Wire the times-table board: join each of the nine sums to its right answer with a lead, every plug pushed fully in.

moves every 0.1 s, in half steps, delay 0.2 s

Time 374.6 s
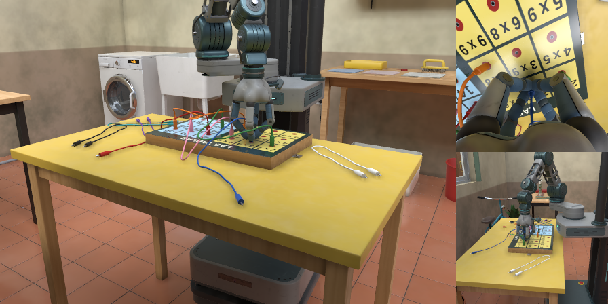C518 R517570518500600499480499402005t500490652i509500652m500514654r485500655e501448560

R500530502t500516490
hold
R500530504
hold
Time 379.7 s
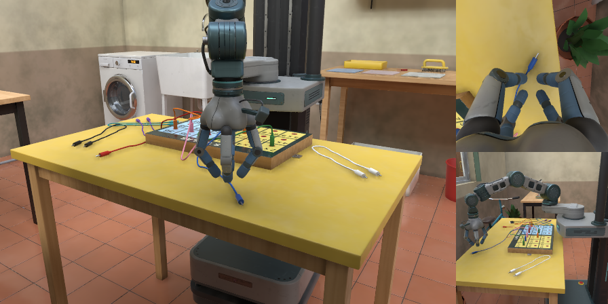C518 R500569444501600500400500507032t500474657i526500657m500525657r475500657e500478511

hold
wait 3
R504502496
R511506489
R522512476
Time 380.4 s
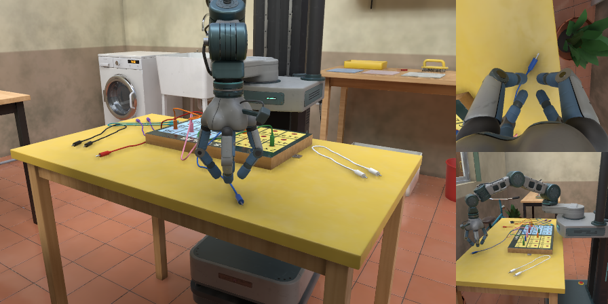C518 R500569444500600500400500507032t500474657i526500657m500525657r475500657e500478511

R530520468502500502500
R526526470
R517530481
R505524492
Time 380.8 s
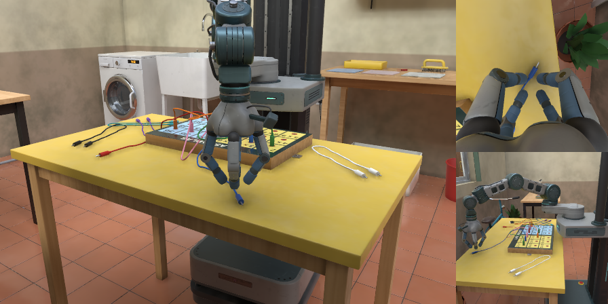C518 R504572439500600500400500507032t500474657i526500657m500525657r475500657e503483507

R500518498
R502514500
R500512502e498510500
R500510500e498508502
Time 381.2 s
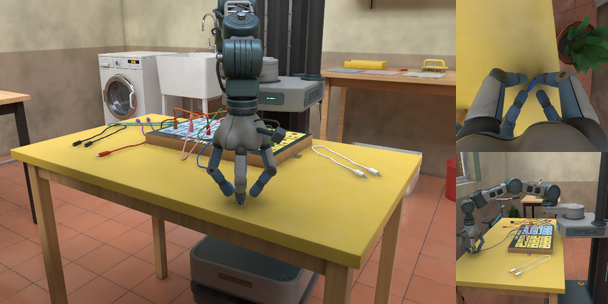C518 R506577437500600501400500507032t500474657i526500657m500525657r475500657e506488504

R500508500t500505500i495500500m500495500r505500500e498508502
Rt500510500i491500500
Rt500504500i496500500r505500500
Rt500504500i495500500m500495500r505500500
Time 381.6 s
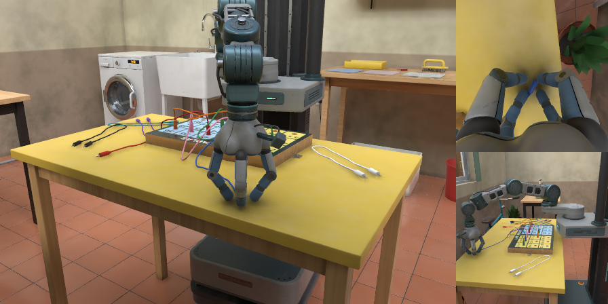C518 R507579437500600501400500507031t500475657i525500657m500525657r475500657e506490504

Rt500502500i496500500m500495500r505500500
R500498500i497500499m500498499r503500499
R500496500t500505498i492500496m500493496r507500496
R500492500t500508495i487500492m500487492r514500492
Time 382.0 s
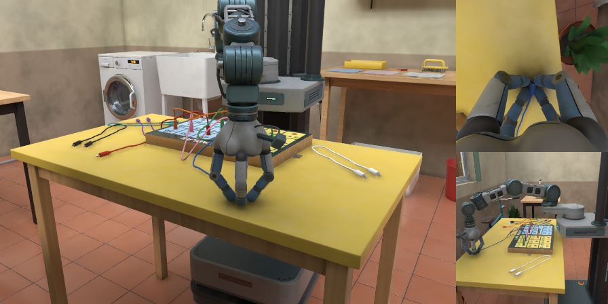C518 R507579437500600501400500507018t500482657i519500657m500519658r481500658e506490504

R500488500t500508495i486500492m500486492r514500492
R498484500t500503498i494500497m500494497r507500496
R500480500t500499501i500500501m500497499r504500498
R500480500t500495503i506500503m500502501r498500501
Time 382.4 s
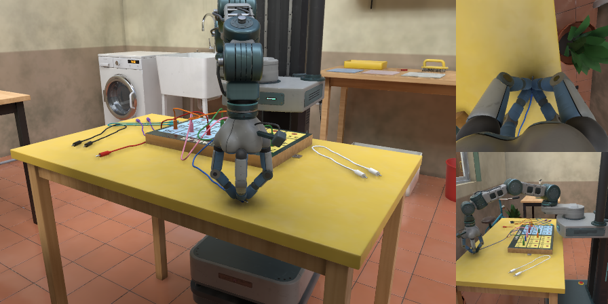C518 R507578437500600501400500507007t500489654i510500653m500514655r486500655e506489505

R500480500
R500488500t500500501i500500501m500498499r501500499
Rt500506497i491500496m500491496r509500496
Rt500499500i501500501m500501501r499500501
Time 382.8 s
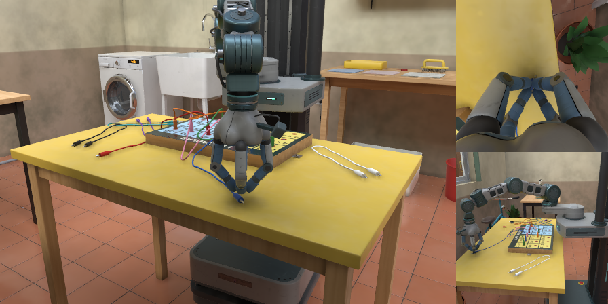C518 R506574437500600501400500507011t500485656i514500655m500515655r485500655e505487505

Rt500503499i496500499m500496499r504500499
Rt500497502i504500503m500505503r495500503
R500504500t500504498i493500497m500494497r506500497
R500508500t500497501i504500502m500504502r496500502
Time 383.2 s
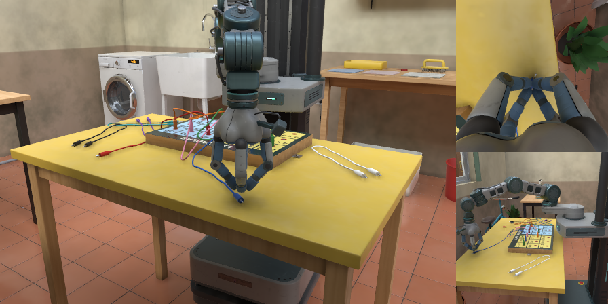C518 R507573437500600501400500507007t500487655i512500655m500513655r488500655e506486505

R500518500498500500500t500497502m500503502r497500502
R500524500t500490502i512500502m500511503r489500503
R500522500t500486501i515500501m500514501r485500501
R500514500r487500501
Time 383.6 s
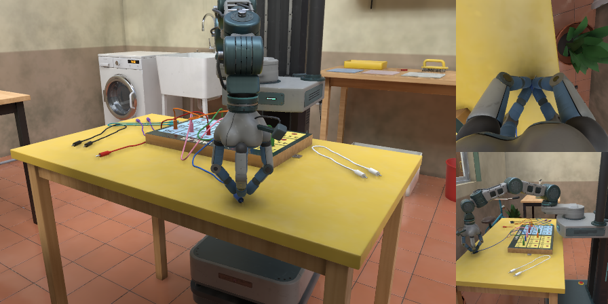C518 R506577437500600500400500507015t500483657i516500657m500517657r484500657e505488505

R500506500r492500500
R500502500m500503500
R500502500
R500500500
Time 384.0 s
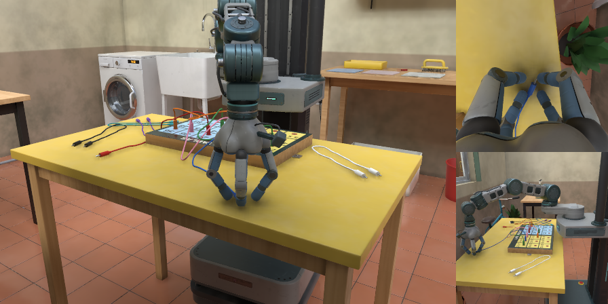C518 R507579437500600500400500507037t500471657i528500657m500528657r472500657e506489505

R498490502
R494478506
R483462521
R470452536t500501500r501500500
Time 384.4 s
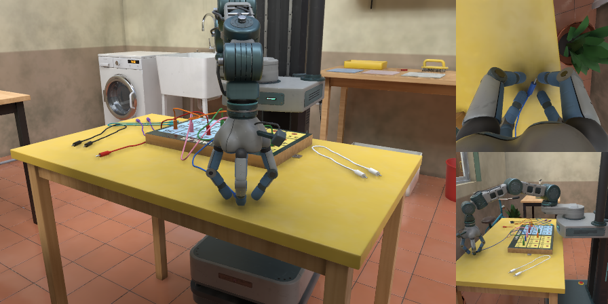C518 R506577437500600500400500507038t500471657i528500657m500528657r471500657e506488505

R470462534t500508497i487500495m500488495r513500495
R480482523t500503500i497500500m500497500r503500500
R491496513t500512495i482500492m500482492r518500492
R492498507t500498501i503500502m500504502r497500502
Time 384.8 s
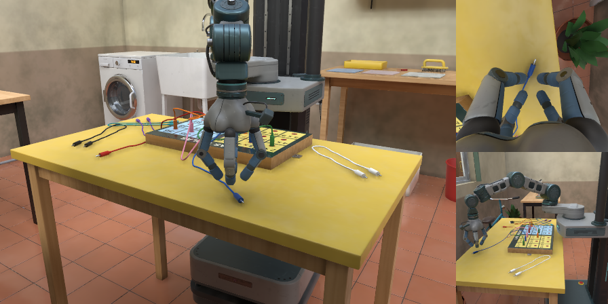C518 R501569443500600499400500507030t500475656i523500656m500524655r477500656e501479510

Rt500509496i487500494m500487494r513500494
Rt500494503i509500504m500509504r491500504
hold
hold
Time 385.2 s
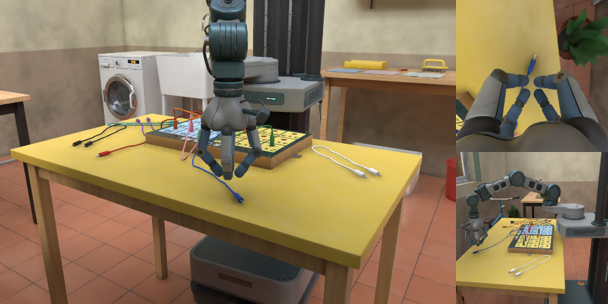C518 R500569444500600500400500507016t500481654i516500653m500516653r484500653e500478512

hold
Ri502500501m500502501r498500501
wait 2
R502500500500506498500
R502502498500512498500
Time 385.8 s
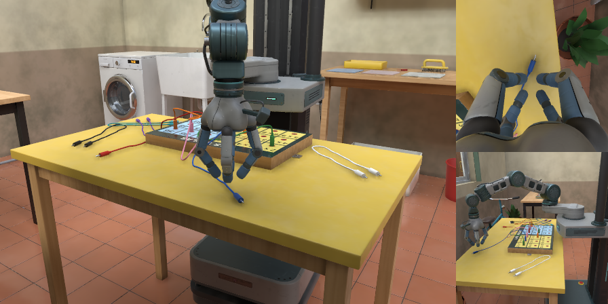C518 R500569444500600500400500507032t500474657i525500657m500525657r475500657e500478512

R503502492500526500500
R505504488500540500500e505512490
R509506485500550500500e507516487
R507508485500556500500e507516489
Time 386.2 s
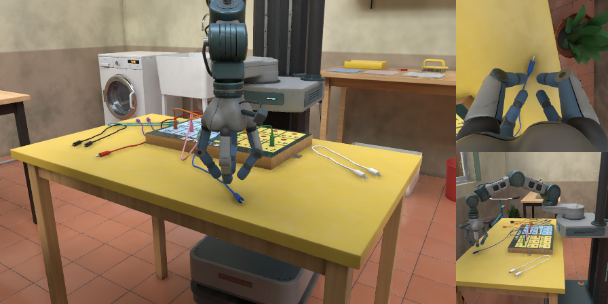C518 R501570443500600500402500521032t500474657i525500657m500526657r474500657e501479510

R509510485500558500500
R509510485500558500500
R507512485500554500500
R505514488500548500500
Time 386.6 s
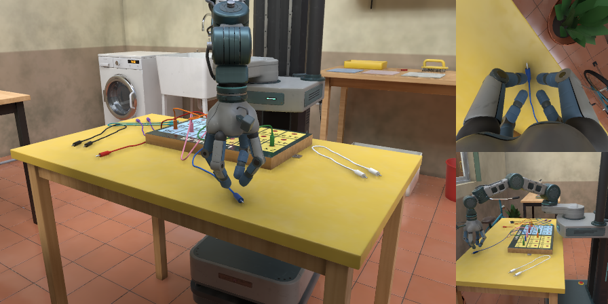C518 R502571440500600500416500554032t500474657i525500657m500526657r474500657e502482508

R505514492500532500500
R504516496498518500500
R500516500
R498516500
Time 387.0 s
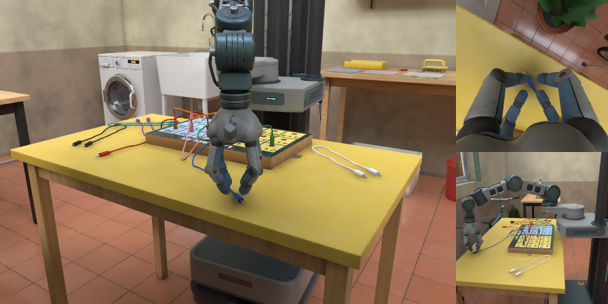C518 R504574438500600500438500579032t500474657i525500657m500526657r474500657e504484506

R500514500500500500500
R500512500
R500510500
R500510500t500505500i495500500m500496500r505500500
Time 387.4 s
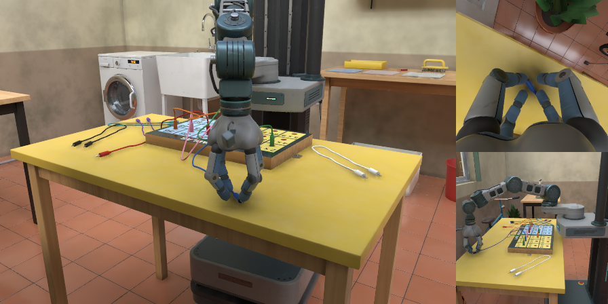C518 R504578438500600500441500581032t500474657i525500657m500526657r474500657e504486505

hold
Rt500505500m500495500r505500500
Rt500505500i495500500m500495500r505500500
R500498500t500499500i495500500m500501500r501500500
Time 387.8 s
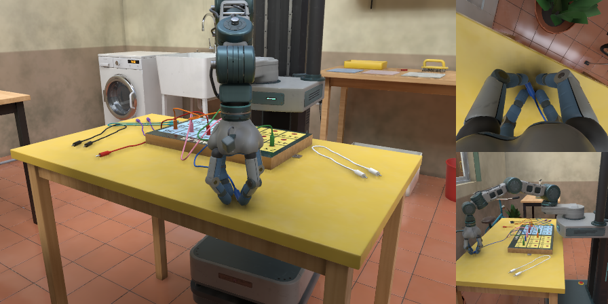C518 R504579438500600500441501581027t500478657i522500657m500523657r477500658e504487505

Rt500503499i497500499m500496498r504500498
R498496500t500507497i492500496m500489495r511500495
R498492500t500511494i487500492m500483491r517500491
R500486500t500510494i486500492m500482491r517500491
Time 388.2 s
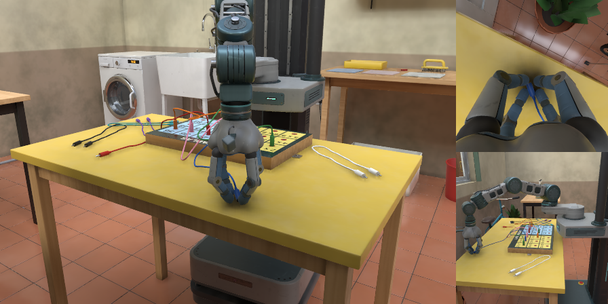C518 R504579438500600500441500581024t500479658i518500657m500523658r479500658e504487505

R500484500t500506497i491500495
R500482500t500503499
R500480500
R500480500
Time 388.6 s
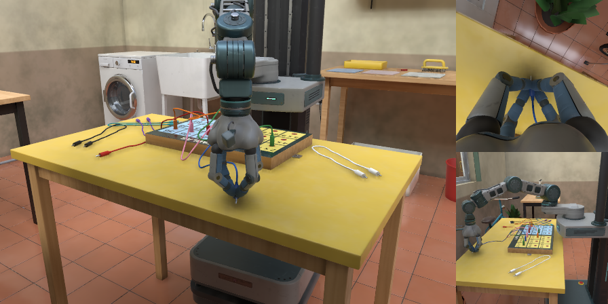C518 R504576438500600500441500581011t500488653i509500652m500518656r483500656e504485505

R500486502i494500497
hold
R500500500
hold
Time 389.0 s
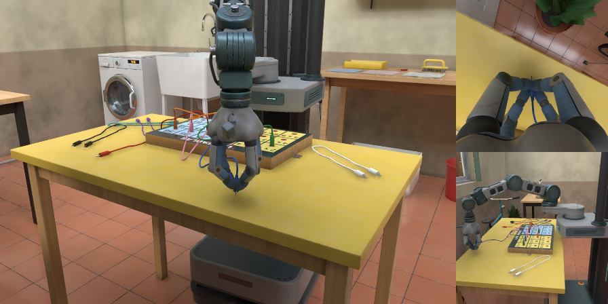C518 R504573438500600500441501581011t500488653i509500652m500518656r483500656e504483506

hold
hold
hold
hold
R500492500
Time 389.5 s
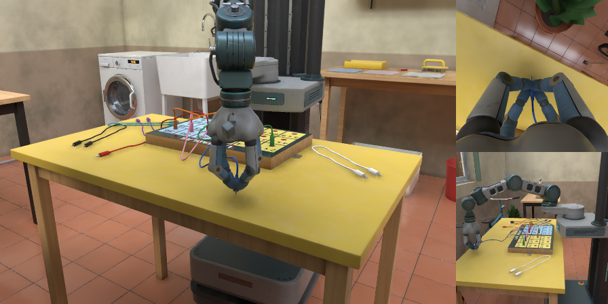C518 R504573438500600500441500581011t500488653i509500652m500518656r483500656e504483506

R500478500
R500450500
R500424500
R500406500e501464512
R500398500e501468512
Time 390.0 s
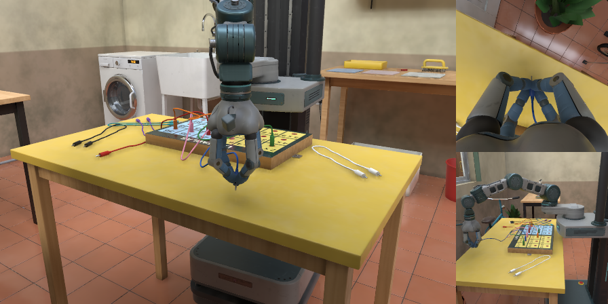C518 R504568438500600500441501581011t500488653i509500652m500518656r483500656e504481507

R500402500e503472510
R500414502e504476506
R500440500e504488500
R498468500
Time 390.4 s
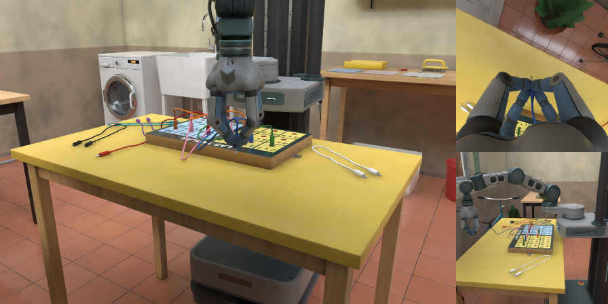C518 R504545438500600499441501581011t500488653i509500652m500518656r483500656e504472510

R500488500
hold
hold
hold
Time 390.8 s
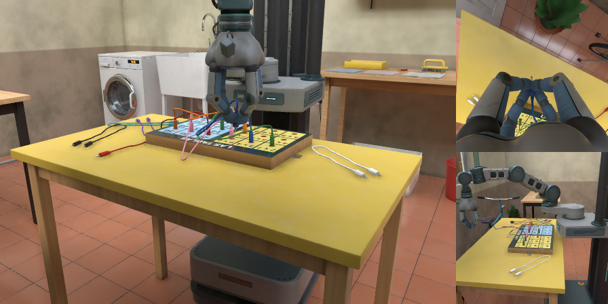C518 R504539438500600500441501581011t500488653i509500652m500518656r483500656e505471510

hold
hold
hold
B496500500
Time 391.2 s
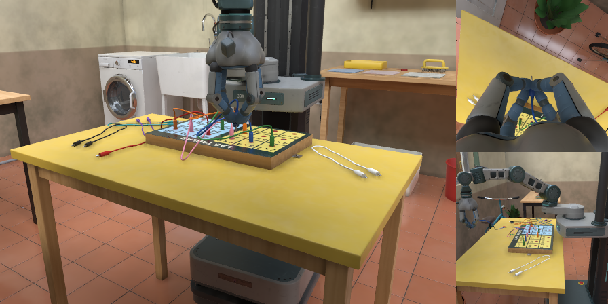C518 R504539438500600500441500581011t500488653i509500652m500518656r483500656e505471510

B485500500
B470500499
B457500499
B448500499
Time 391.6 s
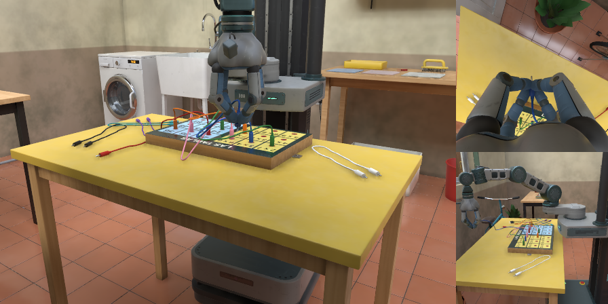C518 R505539441501600500441500581011t500488653i509500652m500518656r483500656e506471512

B446500499
B448500499
B456500499
B468500499
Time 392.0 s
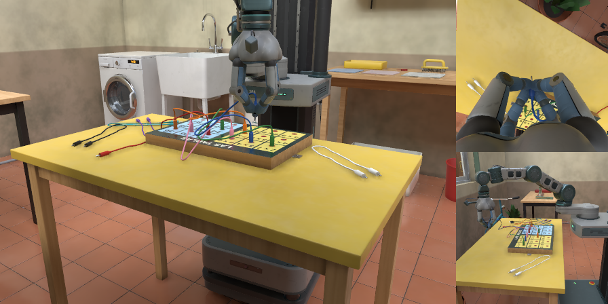C518 R517539464500600500441501581011t500488653i509500652m500518656r483500656e518471536

R498502498 B483500499
hold
hold
hold
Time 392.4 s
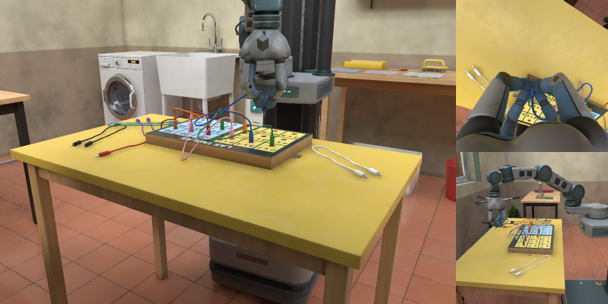C518 R521539473500600499441501581011t500488653i509500652m500518656r483500656e522471545

hold
hold
hold
hold
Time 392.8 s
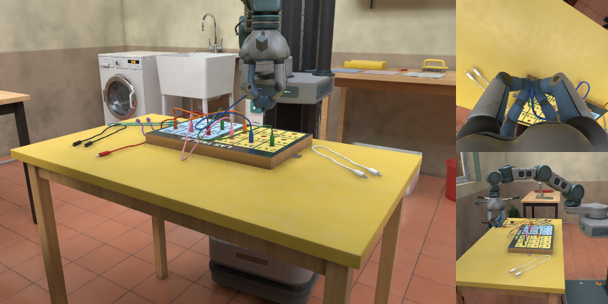C518 R520539472500600500441500581011t500488653i509500652m500518656r483500656e522471545

R500500506500494500500
R499500512498486500500
R498498528496468500500
R497498546494450500500
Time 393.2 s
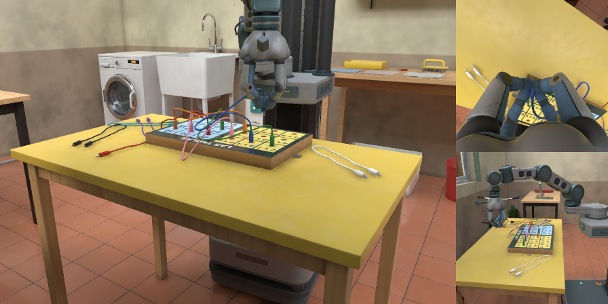C518 R521539473500600500439500579011t500488653i509500652m500518656r483500656e522471545

R498498560492438501500
R497498568490430501500
R497498570490426503500
R497498572490426505500
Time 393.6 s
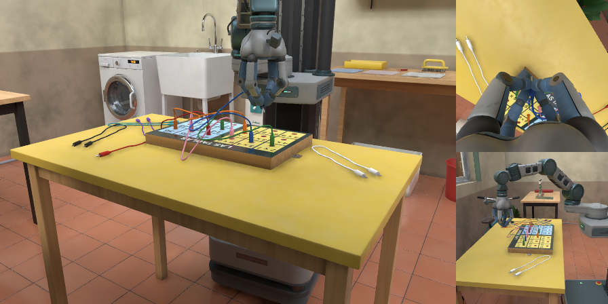C518 R520539483501600495414503551011t500488653i509500652m500518656r483500656e518462555

R497498572490428505500
R495498573490428507500
R493498575490428507500e477474580
R493500575491428509500
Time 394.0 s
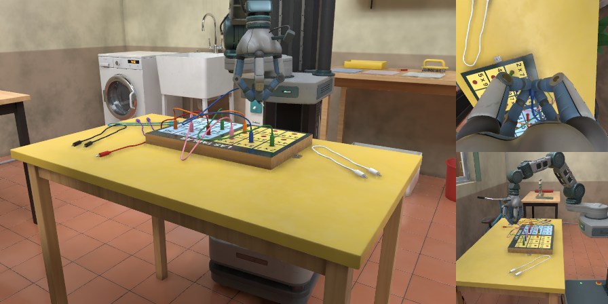C518 R519538498502599487400502499011t500488653i509500652m500518656r483500656e513452573

R491500575491428511500
R493500575491428513500
R491502575489428513500
R489502575489428513500
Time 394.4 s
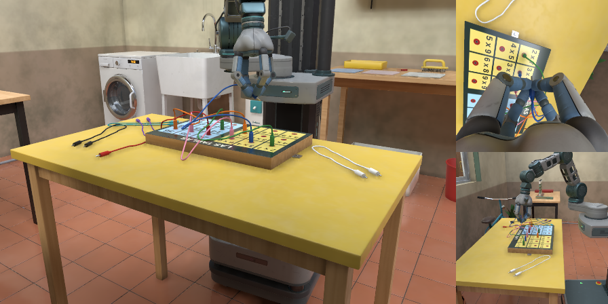C518 R518539515503598480418491443011t500488653i509500652m500518656r483500656e509445594

R487502575489428515500
R487502573489428517500
R487502573489430519500
R485502573489430519500
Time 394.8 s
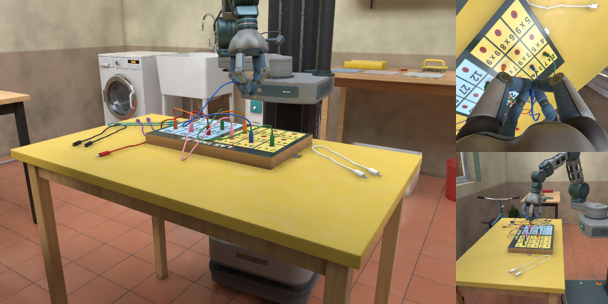C518 R515539531505596473460477411011t500488653i509500652m500518656r483500656e506440611

R485502573487430521500
R483502573487430521500
R483504571488430523500
R483504569488432525500
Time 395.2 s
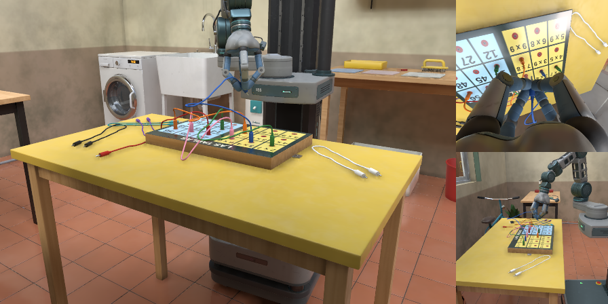C518 R512539547506594466512466407011t500488653i509500652m500518656r483500656e504438628

R483508567488432525500
R481516567488434525500e512500563
R482534559488440525500e517504543
R488552553489448521500e513508515
